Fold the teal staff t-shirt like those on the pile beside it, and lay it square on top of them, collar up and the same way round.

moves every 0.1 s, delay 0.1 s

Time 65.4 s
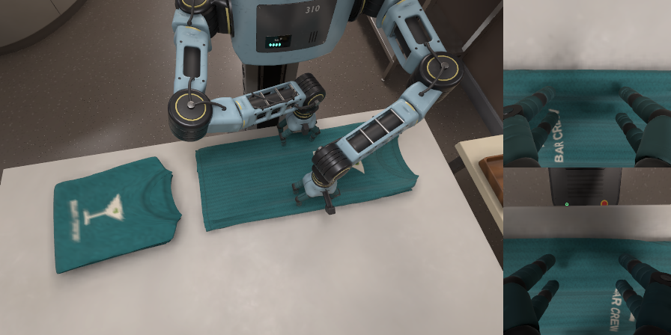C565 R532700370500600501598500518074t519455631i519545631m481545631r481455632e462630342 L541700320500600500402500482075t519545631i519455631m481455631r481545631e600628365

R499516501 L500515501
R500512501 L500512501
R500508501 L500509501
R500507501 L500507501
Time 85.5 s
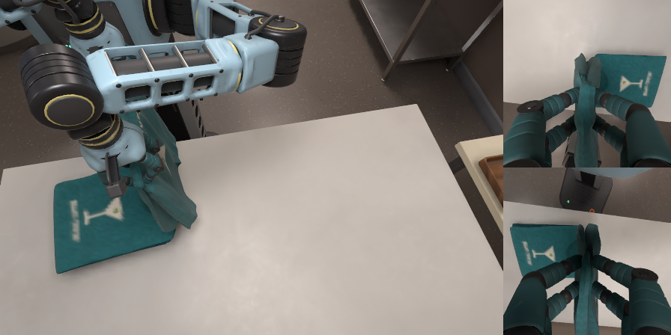C565 R430615351500600500595500531006t519490628i519512628m481510628r481486629e356577340 L446615302500600500405500469004t518508629i519488628m481488628r481508627e505586343

R503499503499498500500 L506499504500498500500 B500500495
L504499503 B500500497
hold
hold
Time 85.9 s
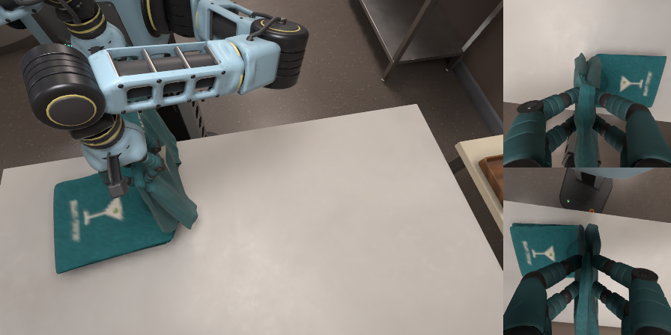C565 R430615351500600500595500531006t519490628i519512628m481510628r481486629e356576341 L447615302500600500405500469004t518508629i519488628m481488628r481508627e506586342

R499499501
hold
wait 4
R499503501500500500500 L497503500
R499507500500501500500 L496507499500501499500e498498499
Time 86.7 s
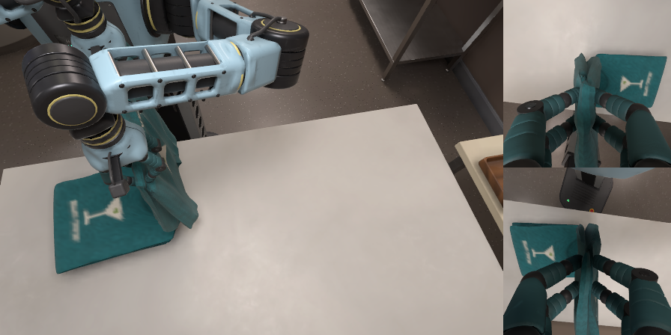C565 R430615351500600500595500531006t519490628i519512628m481510628r481486629e357576341 L447615302500600500405500469004t518508629i519488628m481488628r481508627e506586342

R498511499 L496511497e499498500
R497513497500501499500 L496513497e499497500
R496515497 L496514497
R496516496 L495515497
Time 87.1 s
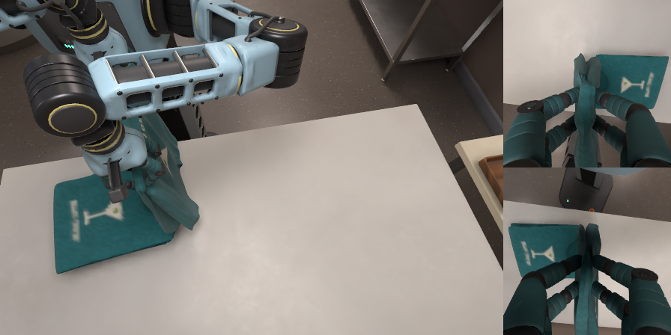C565 R430618351500600500595500530006t519490628i519512628m481510628r481486629e356577341 L446618301500600500405501470004t518508629i519488628m481488628r481508627e505586342

R494517497500499499500 L494516497500500499500
R493517497 L493517497
R492517497501500499500 L492517497500500499500
R490517497501500499500i500469481 L491517497500500499500
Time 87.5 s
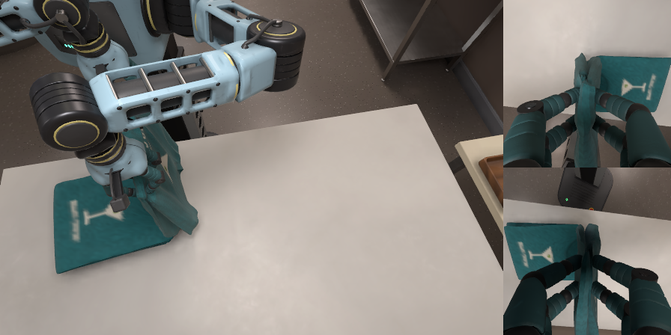C565 R429622349501600500595499530006t519490628i519512628m481510628r481486629e354580339 L445622300501600501405501470004t518508629i519488628m481488628r481508627e505587341

R488517498501500498500 L489517497500500498500
R487517497 L487517497
R484517497500500498500 L484517497500500498500i500533479
R482517496500500498500 L482517497501500498500
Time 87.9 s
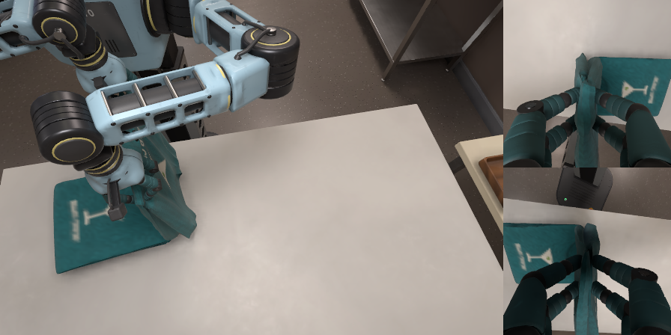C565 R426628348503600501595497530006t519490628i519512628m481510628r481486629e349584337 L442628298503600501405503470004t518508629i519488628m481488628r481508627e502588339

R481517496501500497500t500522488 L481517496501500497500
R480517496501499497500 L480517496501499497500
R479517495501499496500 L478517495501499496500
R478517495501500497500i500469480 L478517495500500496500
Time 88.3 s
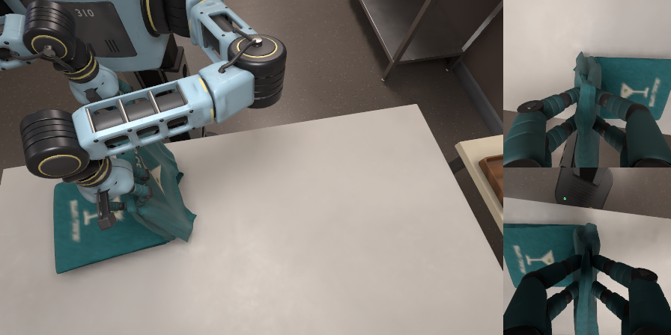C565 R421634346505600502595494530006t519490628i519512628m481510628r481487628e342588336 L437634297505600502405506470004t518508629i519488628m481488628r481508627e497589335

R477517495501500497500 L478517495500500496500
R478517495501500497500r500532480 L478517495500500497500
R479518495501500497500e471512504 L479517495501500497500
R480518495501500496500 L479517495501500497500
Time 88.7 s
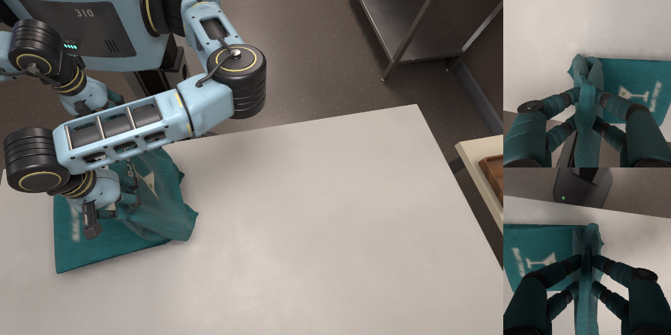C565 R414640344510599503595490530006t519490628i519512628m481510628r481487628e333592336 L430640294510599503405511470004t518508629i519488628m481488628r481508627e490591331

R480518496501500497500 L480517496501500496500
R481517496501500496500m500468479 L481517496501500496500
R481516496501500497500 L482516496500500496500
R482516496501500497500 L482516496500500497500
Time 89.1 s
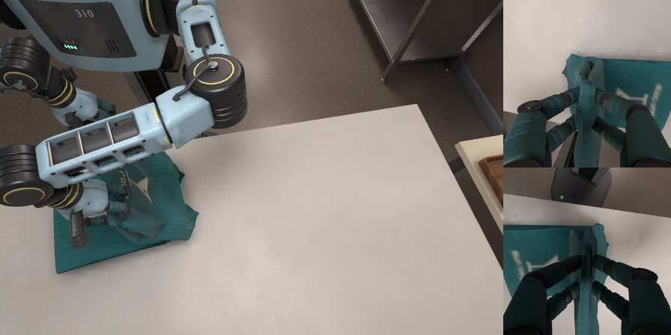C565 R408646342514599504594485530006t519490628i519512628m481510628r481487628e324596338 L423646292514599505406515470004t518508628i519488628m481488628r481508627e482593328

R482515496501500497500 L483515496500500497500
R483515496501500497500t499522488 L483515496501500497500
R484514496501500497500 L484514496501500497500
R485514496501500497500m500468478 L485513497500500497500
